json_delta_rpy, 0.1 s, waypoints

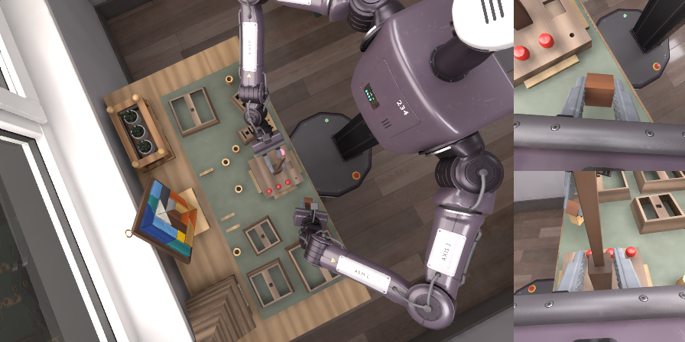R 396 -9 157, 0 86 -51, 100 0 0, 34. L 346 163 101, -32 -47 -82, -83 56 0, 31. Base. Camera 520 84 1191, -5 -11 -99, -90 44 0

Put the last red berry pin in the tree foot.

{"right": {"position": {"x": -8.4, "y": -62.1, "z": 16.3}, "rotation": {"roll": 0.0, "pitch": -0.2, "yaw": -0.1}, "grip": 0.34}, "left": {"position": {"x": -6.1, "y": -96.9, "z": 7.9}, "rotation": {"roll": 0.0, "pitch": -0.2, "yaw": 19.8}, "grip": 0.00}, "base": {"forward": 0.1, "left": 0.1, "turn_left": 0.0}}
